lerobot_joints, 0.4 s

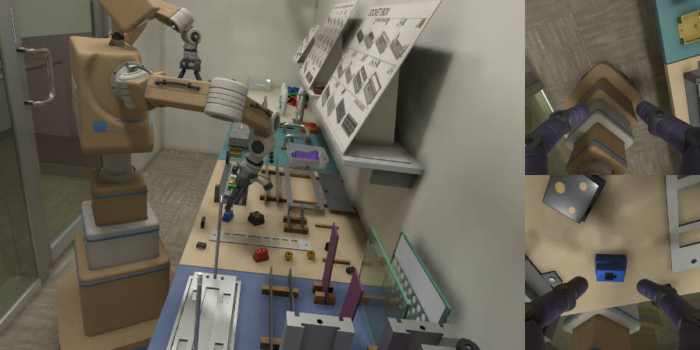R joints 110 63 -129 103 -67 21 -93, 296 -393 62, -21 23 -95, -76 -65 0, 47, tips 0 -32 146, 0 32 147. L joints 145 29 -122 115 -67 40 -54, 346 235 283, 0 0 -100, 71 -70 0, 45, tips 0 31 146, 0 -31 146. Torso joints 473. Base. Camera -169 -1300 627, 48 78 -40, 87 -48 12
{"right_j1.pos": 109.7, "right_j2.pos": 62.8, "right_j3.pos": -128.8, "right_j4.pos": 103.1, "right_j5.pos": -67.2, "right_j6.pos": 20.9, "right_j7.pos": -92.7, "right_grip.pos": 38, "right_thumb_x.pos": 0.0, "right_thumb_y.pos": -32.2, "right_thumb_z.pos": 145.7, "right_index_x.pos": 0.0, "right_index_y.pos": 31.8, "right_index_z.pos": 146.6, "left_j1.pos": 145.2, "left_j2.pos": 28.6, "left_j3.pos": -122.5, "left_j4.pos": 114.6, "left_j5.pos": -67.5, "left_j6.pos": 39.8, "left_j7.pos": -53.9, "left_grip.pos": 36, "left_thumb_x.pos": 0.0, "left_thumb_y.pos": 31.3, "left_thumb_z.pos": 145.9, "left_index_x.pos": 0.0, "left_index_y.pos": -30.7, "left_index_z.pos": 146.5, "t1.pos": 472.9, "forward.pos": 0.0, "left.pos": 0.0, "turn_left.pos": 0.0}

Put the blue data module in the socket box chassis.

{"right_j1.pos": 109.7, "right_j2.pos": 62.7, "right_j3.pos": -128.6, "right_j4.pos": 103.4, "right_j5.pos": -67.1, "right_j6.pos": 20.6, "right_j7.pos": -92.1, "right_grip.pos": 38, "right_thumb_x.pos": 0.0, "right_thumb_y.pos": -32.3, "right_thumb_z.pos": 145.7, "right_index_x.pos": 0.0, "right_index_y.pos": 32.0, "right_index_z.pos": 146.6, "left_j1.pos": 145.2, "left_j2.pos": 28.6, "left_j3.pos": -122.5, "left_j4.pos": 114.6, "left_j5.pos": -67.5, "left_j6.pos": 39.8, "left_j7.pos": -53.9, "left_grip.pos": 36, "left_thumb_x.pos": 0.0, "left_thumb_y.pos": 31.4, "left_thumb_z.pos": 145.9, "left_index_x.pos": 0.0, "left_index_y.pos": -31.2, "left_index_z.pos": 146.5, "t1.pos": 472.9, "forward.pos": 0.2, "left.pos": 0.1, "turn_left.pos": 0.0}
